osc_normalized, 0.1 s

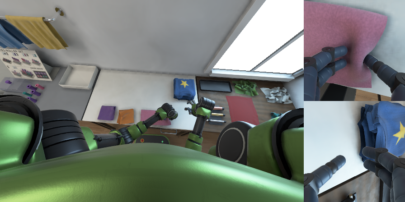R 412 -295 909, 59 9 -81, 81 -1 59, 27, tips 0 -22 146, 12 21 147, -12 21 147. L 327 -126 800, 0 17 -98, -1 -98 -17, 25, tips 0 23 145, 12 -19 147, -12 -19 147. Base. Head 3 66. Camera 91 2 1701, 41 2 -91, 5 -100 0

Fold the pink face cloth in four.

[0.000, 0.000, 0.000, 0.000, 0.000, 0.000, 0.58, 0.000, 0.000, 0.000, 0.000, 0.000, 0.000, 0.000, 0.000, 0.000, -0.005, 0.000, 0.000, 0.030, 0.000, 0.000, 0.73, 0.000, -0.013, 0.000, 0.000, 0.008, 0.000, 0.000, 0.008, 0.001, 0.000, 0.000, 0.000, 0.000, 0.000]
